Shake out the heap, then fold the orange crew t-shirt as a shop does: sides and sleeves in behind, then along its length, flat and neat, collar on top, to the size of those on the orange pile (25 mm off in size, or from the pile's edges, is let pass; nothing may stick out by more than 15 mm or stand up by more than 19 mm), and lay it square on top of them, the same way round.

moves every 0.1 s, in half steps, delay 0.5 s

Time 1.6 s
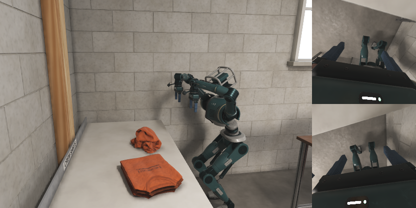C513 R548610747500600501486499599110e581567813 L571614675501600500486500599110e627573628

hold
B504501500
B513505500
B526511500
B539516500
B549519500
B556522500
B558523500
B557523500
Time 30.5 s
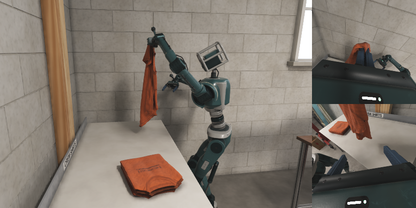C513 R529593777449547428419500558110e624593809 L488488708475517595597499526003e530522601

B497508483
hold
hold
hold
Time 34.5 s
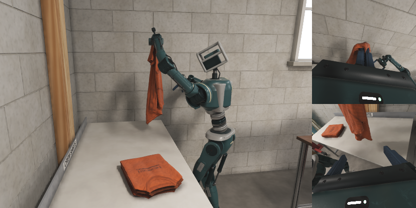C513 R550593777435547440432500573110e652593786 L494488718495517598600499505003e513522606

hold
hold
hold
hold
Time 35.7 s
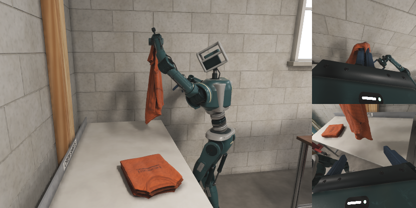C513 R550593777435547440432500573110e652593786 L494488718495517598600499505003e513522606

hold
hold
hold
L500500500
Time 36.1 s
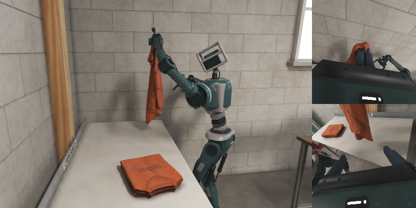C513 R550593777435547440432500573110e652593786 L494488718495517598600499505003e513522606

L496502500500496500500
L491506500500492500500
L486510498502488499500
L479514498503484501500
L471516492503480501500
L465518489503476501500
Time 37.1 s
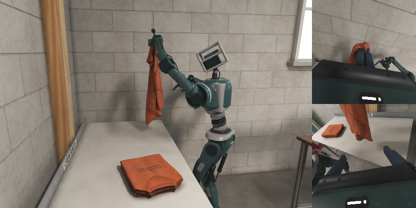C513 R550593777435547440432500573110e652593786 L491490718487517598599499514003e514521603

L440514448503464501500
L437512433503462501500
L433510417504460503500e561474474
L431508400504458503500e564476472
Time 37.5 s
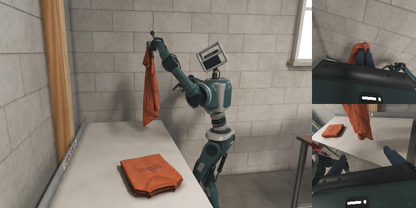C513 R550593777435547440432500573110e652593786 L483494715468515594595499532003e520518599

L432508384504458503500e561484469
L434510367504458503500e558494464
L441512357502460504500e556500460
L453516356502464504500e555506458
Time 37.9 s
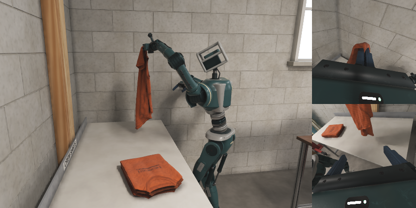C513 R550593777435547440432500573110e652593786 L470497704445513583583499555003e529514593

L463520362502470504500e553510459
L474522374501476502500e549510464
L482524390501480502500e545510470
L490526406501482502500e543508478
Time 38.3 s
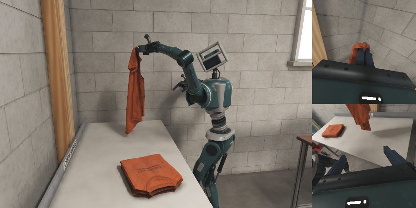C513 R550593777435547440432500573110e652593786 L456500680423510563564499577003e541511586

L495526420501486502500e538508483
L496522430501490502500e533506485
L497522441501492502500e526508485
L500520453501492502500e520510486
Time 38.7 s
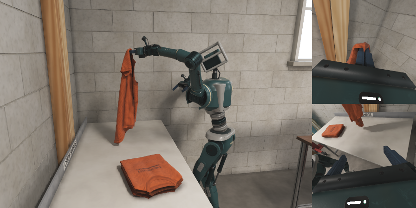C513 R550593777435547440432500573110e652593786 L448504651411507546546499589003e552513576

L501514466
L502508481
L501502493500498500500
hold
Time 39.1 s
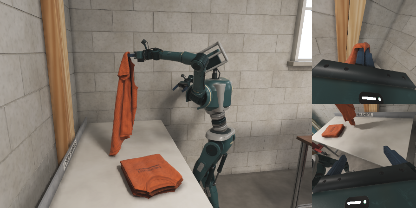C513 R550593777435547440432500573110e652593786 L446510633407506537537499593003e560515572

hold
L500500500
hold
hold
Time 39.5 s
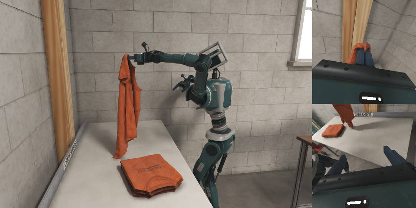C513 R550593777435547440432500573110e652593786 L446513626406505534534499594003e563517569

L500498500
hold
hold
hold
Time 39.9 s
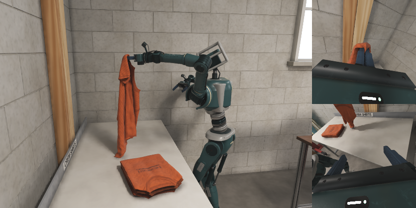C513 R550593777435547440432500573110e652593786 L446513626406505533533499594003e563517569

hold
hold
hold
hold
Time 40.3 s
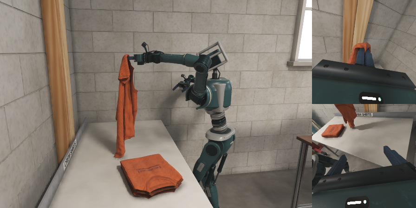C513 R550593777435547440432500573110e652593786 L446513626406505533533499594003e563517569

hold
hold
hold
hold
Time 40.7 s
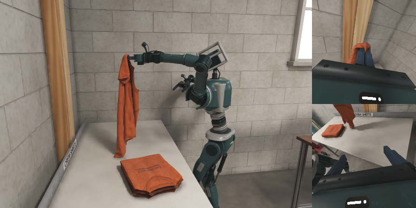C513 R550593777435547440432500573110e652593786 L446513626406505533533499594003e563517569

hold
hold
hold
hold
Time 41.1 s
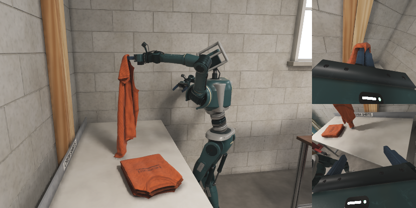C513 R550593777435547440432500573110e652593786 L446513626406505533533499594003e563517569

hold
hold
hold
hold
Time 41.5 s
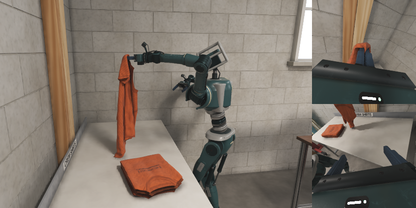C513 R550593777435547440432500573110e652593786 L446513626406505533533499594003e563517569

hold
hold
hold
hold
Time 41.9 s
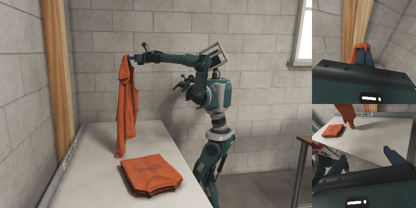C513 R550593777435547440432500573110e652593786 L446513626406505533533499594003e563517569

hold
hold
hold
hold
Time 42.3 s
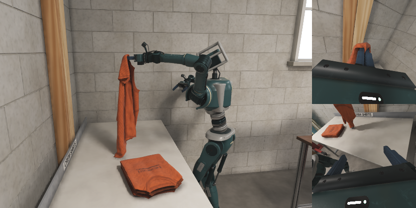C513 R550593777435547440432500573110e652593786 L446513626406505533533499594003e563517569

hold
hold
hold
hold
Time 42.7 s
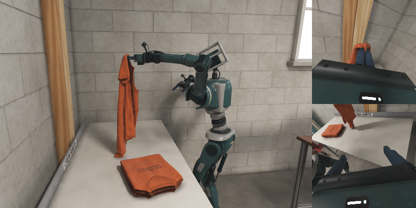C513 R550593777435547440432500573110e652593786 L446513626406505533533499594003e563517569

hold
hold
hold
hold
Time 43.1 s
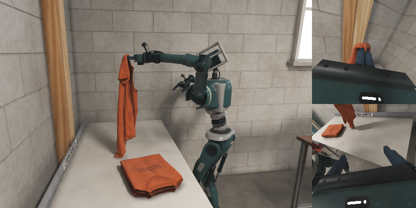C513 R550593777435547440432500573110e652593786 L446513626406505533533499594003e563517569

hold
hold
L499496503
L496490509498498501500e487500502
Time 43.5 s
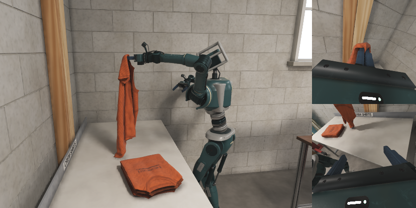C513 R550593777435547440432500573110e652593786 L446513626406505533533499594003e563517569

L489482519496494502500e470504499
L484474526496492502500e453510497
L484468526498490501500e444516495
L487468518499488498500e441520494
L489474510500488496500e444522495
L493480504502490495500e455520496
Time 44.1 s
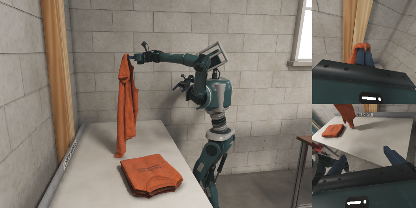C513 R550593777435547440432500573110e652593786 L445512627405505532532500595003e562517569

L497488499503494496500e470516498
Le487508497
hold
L500498500
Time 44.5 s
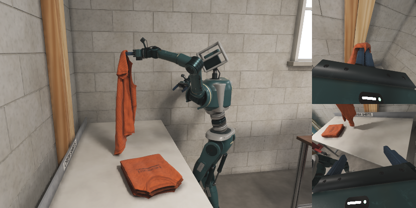C513 R550593777435547440432500573110e652593786 L442506632403507525525501597003e551519569

hold
hold
hold
hold
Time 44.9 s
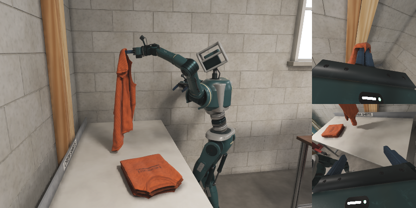C513 R550593777435547440432500573110e652593786 L441504632403509521521500598003e544523568

hold
hold
hold
hold
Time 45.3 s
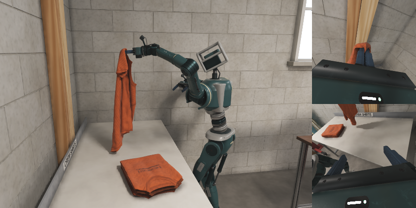C513 R550593777435547440432500573110e652593786 L441504632403509521521500598003e544523568

hold
hold
hold
hold
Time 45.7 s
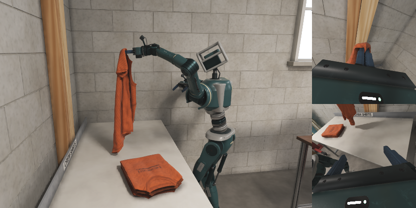C513 R550593777435547440432500573110e652593786 L441504632403509521521500598003e544523568

hold
hold
hold
hold
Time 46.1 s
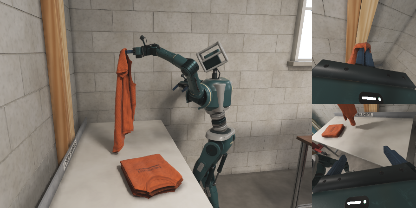C513 R550593777435547440432500573110e652593786 L441504632403509521521500598003e544523568

hold
hold
hold
hold
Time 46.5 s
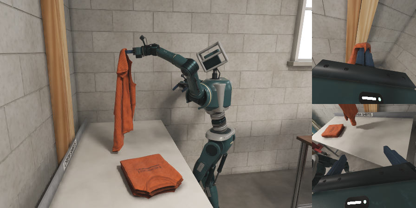C513 R550593777435547440432500573110e652593786 L441504632403509521521500598003e544523568

hold
hold
hold
hold
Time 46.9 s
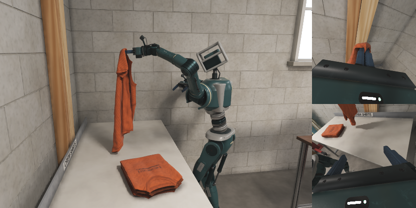C513 R550593777435547440432500573110e652593786 L441504632403509521521500598003e544523568

hold
hold
hold
hold
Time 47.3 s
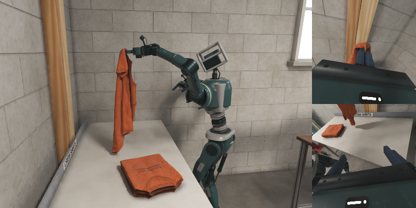C513 R550593777435547440432500573110e652593786 L441504632403509521521500598003e544523568

hold
hold
hold
hold
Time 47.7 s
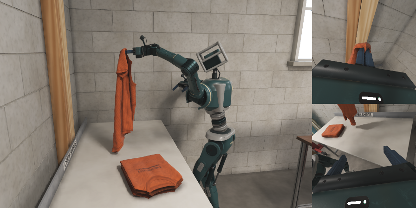C513 R550593777435547440432500573110e652593786 L441504632403509521521500598003e544523568

hold
hold
hold
hold
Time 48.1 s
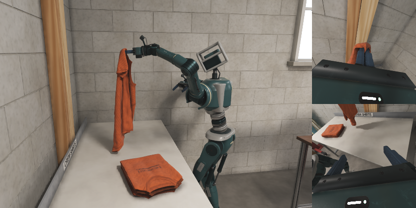C513 R550593777435547440432500573110e652593786 L441504632403509521521500598003e544523568

hold
hold
hold
hold
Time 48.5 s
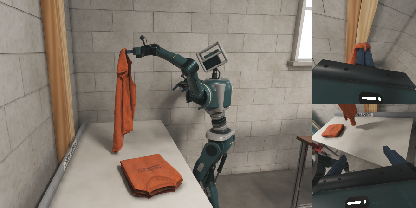C513 R550593777435547440432500573110e652593786 L441504632403509521521500598003e544523568

hold
L503516483502498513500
L503534467506498524500
L504544460507500530500
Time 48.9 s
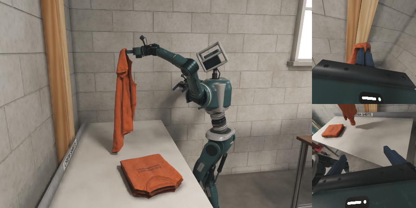C513 R550593777435547440432500573110e652593786 L441504632403509521521500598003e544523568

L502540465506500529500
L502524481505498518500
L502506495501498506500
L503498501
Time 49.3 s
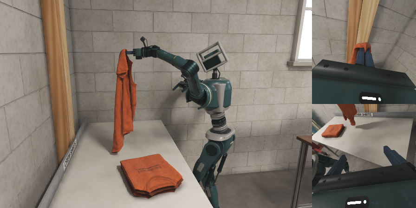C513 R550593777435547440432500573110e652593786 L442506630402503521521500598003e544525566

hold
hold
Le490512498
Le470540495
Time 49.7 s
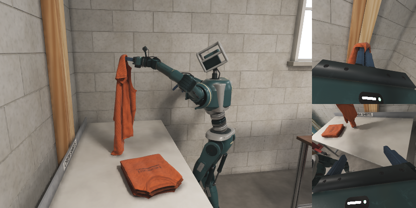C513 R550593777435547440432500573110e652593786 L442513624403486521521500598003e540543556

Le453560497
L499500498e447568502
L499500498e447570507
Le445570515
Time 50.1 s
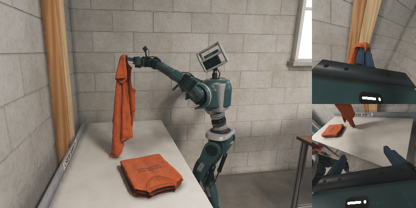C513 R550593777435547440432500573110e652593786 L442513624403486521521500598003e540543556

L500500500e447566520
Le457552522
Le471536517
Le486518512
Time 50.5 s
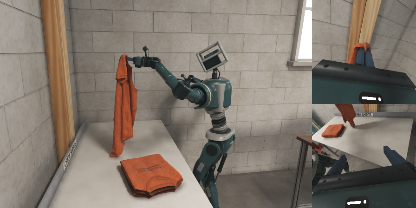C513 R550593777435547440432500573110e652593786 L443512624403487521521500598003e532553556

L501498502e495508507
Le498504505
hold
L501498502
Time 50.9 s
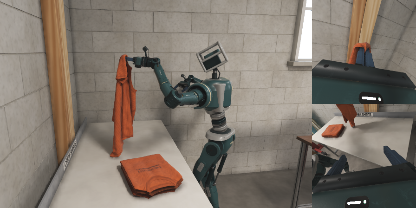C513 R550593777435547440432500573110e652593786 L442512624403486521521500598003e521566560

L501498502
hold
Le496508505
hold
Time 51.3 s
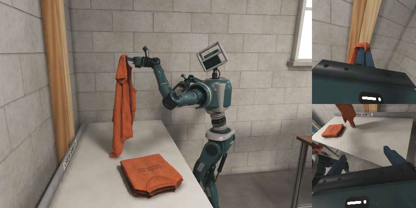C513 R550593777435547440432500573110e652593786 L442512624403486520521500598003e519569561

hold
hold
hold
hold
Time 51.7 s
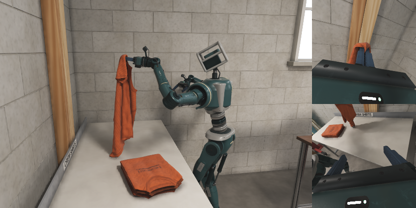C513 R550593777435547440432500573110e652593786 L443512625403486520521500598003e519568561

hold
hold
hold
hold
